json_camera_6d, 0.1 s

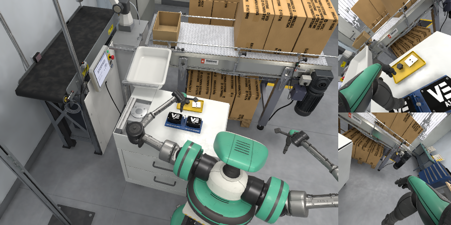R 645 170 1461, -1 63 77, 49 -67 56, 96, tips 15 -12 123, 21 106 124, 4 106 125, -13 107 122, -28 104 102. L 87 -44 1746, -1 64 77, -20 75 -63, 70, tips 15 -6 124, 23 -91 125, 6 -91 125, -10 -40 66, -21 -39 60. Base. Camera 1433, 1 -63 -77
{"right": {"position": [0.645, 0.170, 1.461], "rotation": [-0.873, -0.383, 0.302, 0.488, -0.673, 0.555], "gripper": 0.096, "thumb": [0.015, -0.012, 0.123], "index": [0.021, 0.106, 0.124], "middle": [0.004, 0.106, 0.125], "ring": [-0.013, 0.107, 0.122], "little": [-0.028, 0.104, 0.102]}, "left": {"position": [0.087, -0.044, 1.746], "rotation": [0.979, 0.161, -0.126, -0.204, 0.751, -0.628], "gripper": 0.070, "thumb": [0.015, -0.006, 0.124], "index": [0.023, -0.091, 0.125], "middle": [0.006, -0.091, 0.125], "ring": [-0.010, -0.040, 0.066], "little": [-0.021, -0.039, 0.060]}, "base": [0.000, 0.000, 0.000]}

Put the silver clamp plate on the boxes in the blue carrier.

{"right": {"position": [0.645, 0.170, 1.461], "rotation": [-0.873, -0.383, 0.302, 0.488, -0.673, 0.556], "gripper": 0.096, "thumb": [0.015, -0.012, 0.123], "index": [0.021, 0.106, 0.124], "middle": [0.004, 0.106, 0.125], "ring": [-0.013, 0.107, 0.122], "little": [-0.028, 0.104, 0.102]}, "left": {"position": [0.128, -0.068, 1.775], "rotation": [0.988, 0.123, -0.090, -0.153, 0.763, -0.628], "gripper": 0.059, "thumb": [0.015, -0.019, 0.124], "index": [0.023, -0.086, 0.125], "middle": [0.006, -0.087, 0.125], "ring": [-0.010, -0.040, 0.065], "little": [-0.021, -0.039, 0.059]}, "base": [0.000, 0.000, 0.000]}
